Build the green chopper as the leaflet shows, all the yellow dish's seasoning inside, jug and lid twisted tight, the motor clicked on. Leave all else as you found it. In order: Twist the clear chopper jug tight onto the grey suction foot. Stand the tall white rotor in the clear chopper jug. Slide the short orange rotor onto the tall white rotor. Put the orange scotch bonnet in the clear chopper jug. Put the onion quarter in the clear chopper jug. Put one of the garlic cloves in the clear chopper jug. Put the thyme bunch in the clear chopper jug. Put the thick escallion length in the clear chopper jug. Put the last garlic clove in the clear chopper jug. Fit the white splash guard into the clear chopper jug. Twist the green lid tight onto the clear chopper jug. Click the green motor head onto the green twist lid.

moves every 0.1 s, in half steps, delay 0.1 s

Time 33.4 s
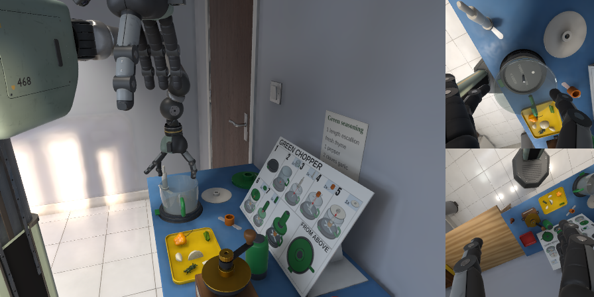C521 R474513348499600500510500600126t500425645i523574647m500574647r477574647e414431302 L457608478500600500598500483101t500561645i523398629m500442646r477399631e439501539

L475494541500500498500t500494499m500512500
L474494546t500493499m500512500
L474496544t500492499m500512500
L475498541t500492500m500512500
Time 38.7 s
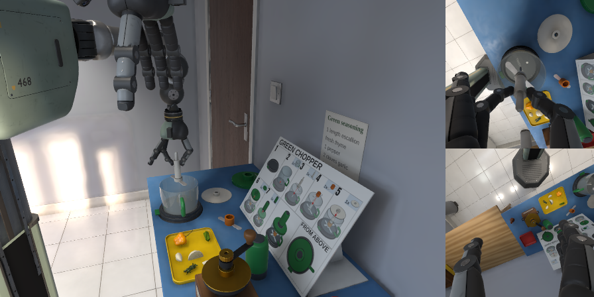C521 R474513348499600500510500600126t500425645i523574647m500574647r477574647e414431302 L459595474500600500598500483017t500519644i523411640m500484646r477414642e438499540

hold
hold
hold
L498502498
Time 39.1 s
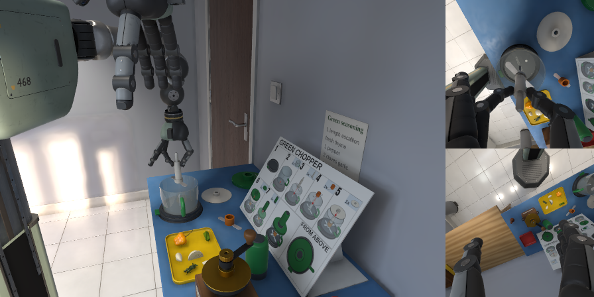C521 R474513348499600500510500600126t500425645i523574647m500574647r477574647e414431302 L459596473500600499598500483017t500519644i523411640m500484646r477414642e440500539

L498506498
L498516500
L496526501
L496538499
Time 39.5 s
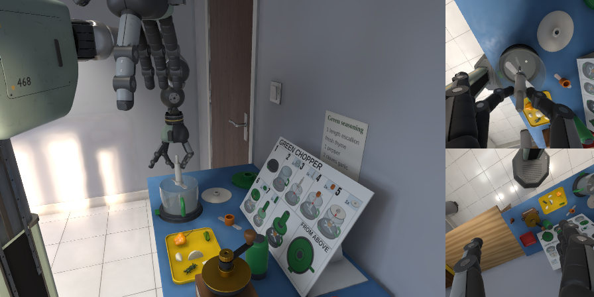C521 R474513348499600500510500600126t500425645i523574647m500574647r477574647e414431302 L460598473500600499599500483017t500519644i523411640m500484646r477414642e440501539

L496546499
L498548500
L498550500
L498548498
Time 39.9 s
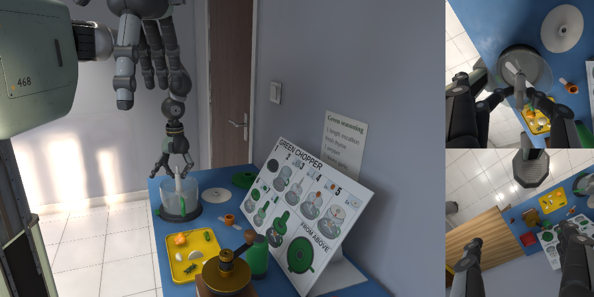C521 R474513348499600500510500600126t500425645i523574647m500574647r477574647e414431302 L459610473500600500598500483017t500519644i523411640m500484646r477414642e441506537

L498546498
L498536498
L498528498
L498516498
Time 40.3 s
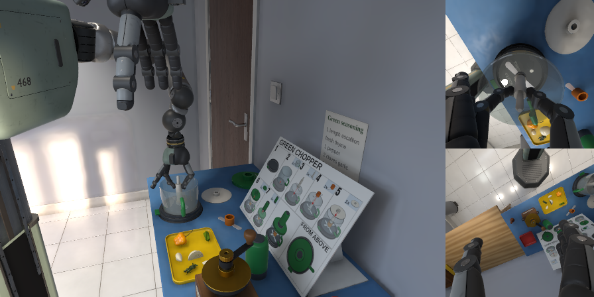C521 R474513348499600500510500600126t500425645i523574647m500574647r477574647e414431302 L459618473500600500598500483017t500519644i523411640m500484646r477414642e442510536

L498508500
hold
L498500498
hold
L498498498
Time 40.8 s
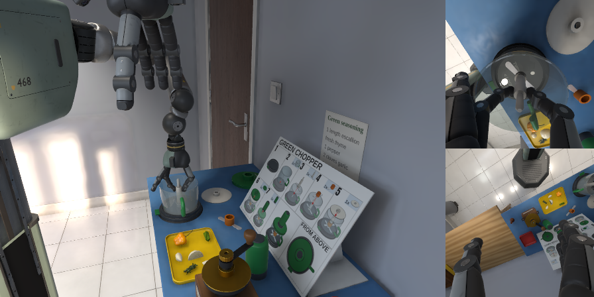C521 R474513348499600500510500600126t500425645i523574647m500574647r477574647e414431302 L459620473500600500598500483017t500519644i523411640m500484646r477414642e442511536

Lt500496499m500507498
L498496498t500499499m500502499
L498494498t500501500m500499500
L498494498e507492495
L498492500
L500488500
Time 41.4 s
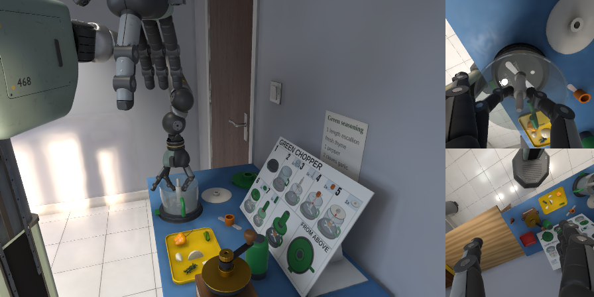C521 R474513348499600500510500600126t500425645i523574647m500574647r477574647e414431302 L459620473500600500598500483020t500520645i523411640m500482647r477414642e443510535

L498482498502498500500t500502500m500498500
L502462491502492500500t500507500i500497498m500493500r500496497
L506440480500484500500t500511500i500493495m500489499r500491494
L516436464500468500500t500512500i500490492m500488500r500490493
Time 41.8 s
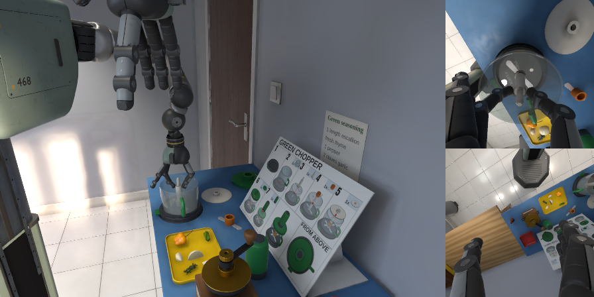C521 R474513348499600500510500600126t500425645i523574647m500574647r477574647e414431302 L460615473500600500599500485024t500522645i523410640m500480647r477414642e443508535

L527442450500452500500r500490492
L539462440500438502500t500505500i500493494r500492493
L549480438500428502500t500502500i500493494r500492493e567478436
L558494442500422500500i500493494r500492493e563476435
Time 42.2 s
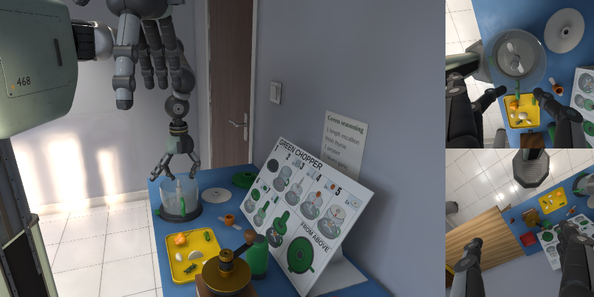C521 R474513348499600500510500600126t500425645i523574647m500574647r477574647e414431302 L467603462500600500597500524046t500533645i523403634m500469647r477404635e455503526

L562502454500422500500i500496496r500493494
L562520464500424500500i500498498r500496496
L568538473500422500500r500496497
L574560484500422500500r500499499
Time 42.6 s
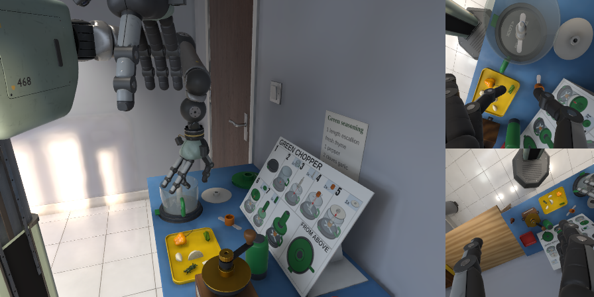C521 R474513348499600500510500600126t500425645i523574647m500574647r477574647e414431302 L481606452500600501568500573047t500533645i523398630m500469647r477398630e464505515

L578574493498424500500
L573572500498432498500
L564564506500442498500r500499499
L544546508500460498500
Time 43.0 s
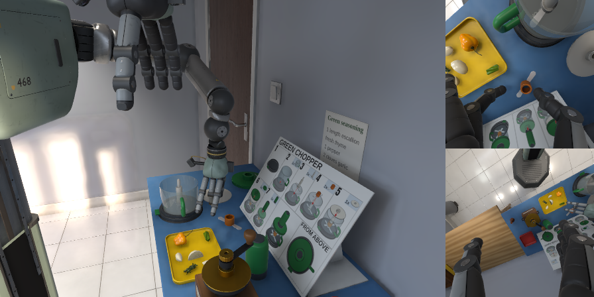C521 R474513348499600500510500600126t500425645i523574647m500574647r477574647e414431302 L496619451499600500526500597047t500533645i523398629m500469647r477399631e466513509

L526526507500476498500
L511508504500488498500
L500502502
hold
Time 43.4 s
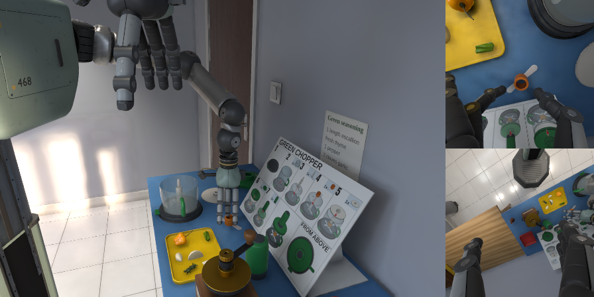C521 R474513348499600500510500600126t500425645i523574647m500574647r477574647e414431302 L503627452499600500504500600047t500533645i523398629m500469647r477399631e467518505

L498498500
hold
hold
hold
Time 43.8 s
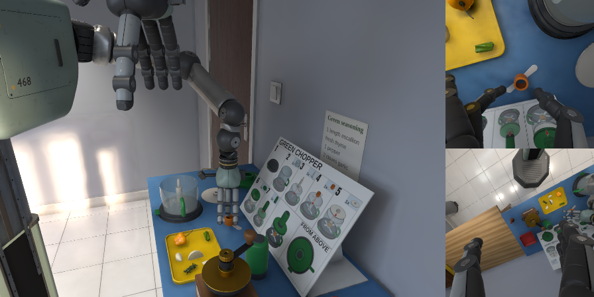C521 R474513348499600500510500600126t500425645i523574647m500574647r477574647e414431302 L503627452500600500504500600047t500533645i523398629m500469647r477399631e467518505

L498496500
hold
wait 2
L500504502
L502512502
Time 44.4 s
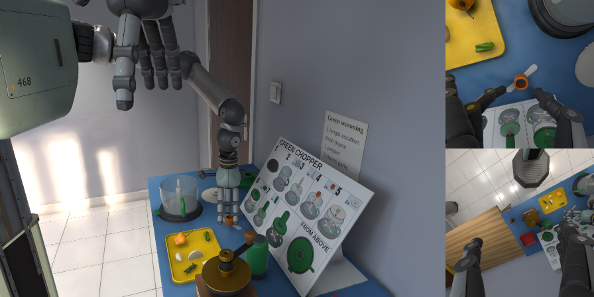C521 R474513348499600500510500600126t500425645i523574647m500574647r477574647e414431302 L503626452500600500504500600047t500533645i523398629m500469647r477399631e467518505

L500522502
L500530502500502500500
L500534502
L500534500t500499500m500502500
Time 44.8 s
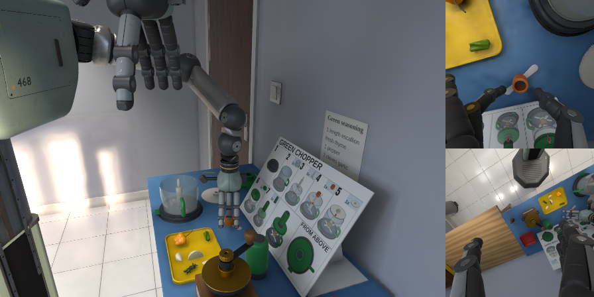C521 R474513348499600500510500600126t500425645i523574647m500574647r477574647e414431302 L504631453500600500505500600047t500533645i523398629m500469647r477399631e467520504

L500524500t500495500m500505500
L496516503t500492500m500509500
L498506500t500489500m500511500
L498500500t500498500m500504499r500499499
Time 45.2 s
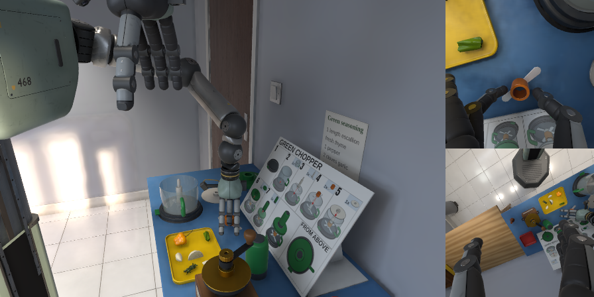C521 R474513348499600500510500600126t500425645i523574647m500574647r477574647e414431302 L504637453499600500505500600037t500529645i523398629m500474647r477399631e467524502

Lt500496499i500505504m500506498r500501501
Lt500498500i500501500m500503499r500499499
L498496500t500496499i500504503m500506499r500501500
L498488500t500496499i500505504r500502502
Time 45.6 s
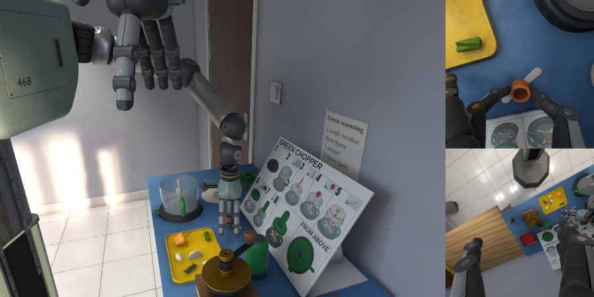C521 R474513348499600500510500600126t500425645i523574647m500574647r477574647e414431302 L504637453500600500505500600030t500526645i523401632m500478646r477400631e467523502

L498474500i500503503r500503503
L496450501500502500500i500504503r500502502
L490430502500506500500i500506504
L479410508500518500500i500507505r500501501
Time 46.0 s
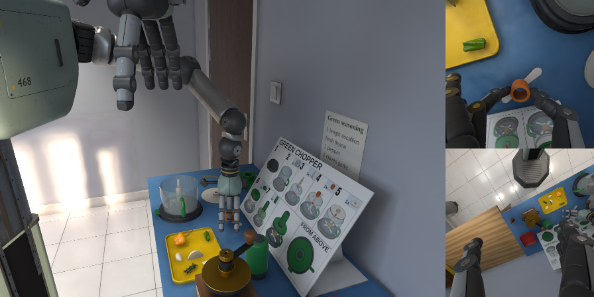C521 R474513348499600500510500600126t500425645i523574647m500574647r477574647e414431302 L504630453500600500506500600029t500525645i523405635m500479646r477404635e467518506

L465404517502534500500
L450402524502552500500e483440548
L434410529500568500500e474442554
L425428535500576500500e466452555
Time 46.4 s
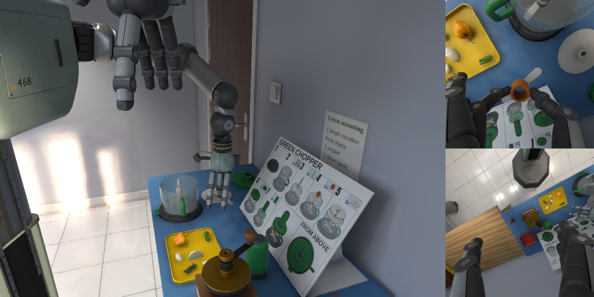C521 R474513348499600500510500600126t500425645i523574647m500574647r477574647e414431301 L496610457501600500535500594029t500525645i523410639m500479646r477405635e462506517

L422448537500580500500
L421472535500582500500
L421490535502582500500
L421498535502582502500
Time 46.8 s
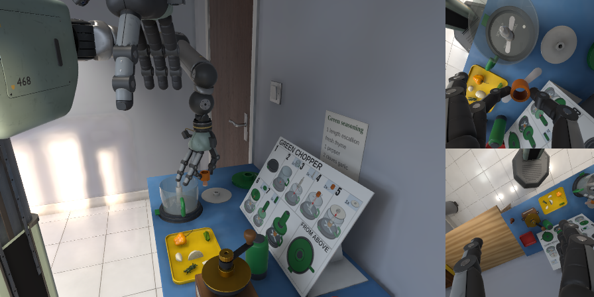C521 R474513348499600500510500600126t500425645i523574647m500574647r477574647e414431302 L482600463501600500577500564029t500525645i523411639m500479646r477405635e455502526

L427500532500578502500
L430502530500572500500e458498535
L442506525500560500500e466498525
L457512518500544500500
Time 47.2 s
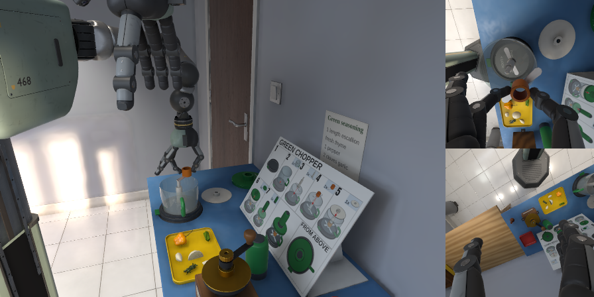C521 R474513348499600500510500600126t500425645i523574647m500574647r477574647e414431302 L466601470500600500599500511029t500525645i523411639m500479646r477405635e445501535

L474516511500528500500
L487512505
hold
L498500498500500500500
